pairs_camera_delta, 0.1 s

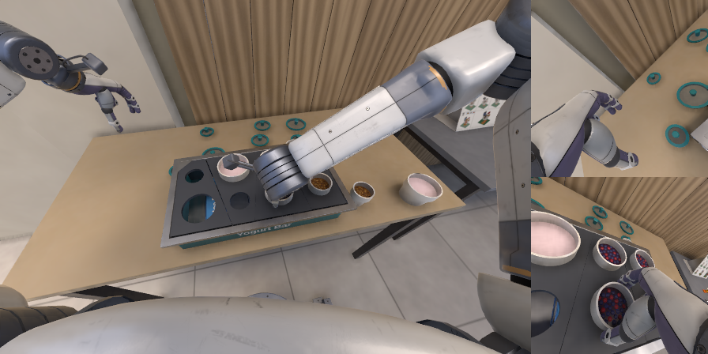R 42 36 502, -1 63 78, 32 -74 60, 84, tips 15 -1 125, 24 99 126, 6 97 125, -10 43 56, -22 41 51. L -408 -175 520, 0 63 78, 0 78 -63, 80, tips 15 1 124, 23 -94 125, 6 -94 126, -10 -40 66, -21 -40 59. Base. Camera 535, 0 -62 -78

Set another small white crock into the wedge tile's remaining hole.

R: position x=+0 y=+0 z=+0 grip=+3 thumb thumb_x=+0 thumb_y=-3 thumb_z=+0 index index_x=+0 index_y=+0 index_z=+0 middle middle_x=+0 middle_y=+0 middle_z=+0 ring ring_x=+0 ring_y=-1 ring_z=+6 little little_x=+0 little_y=-2 little_z=+5 | L: position x=+0 y=+0 z=+0 grip=-1 thumb thumb_x=+0 thumb_y=+0 thumb_z=+0 index index_x=+0 index_y=+0 index_z=+0 middle middle_x=+0 middle_y=+0 middle_z=+0 ring ring_x=+0 ring_y=+0 ring_z=+0 little little_x=+0 little_y=+0 little_z=+0 | base forward=+0 left=+0 turn_left=+0.0
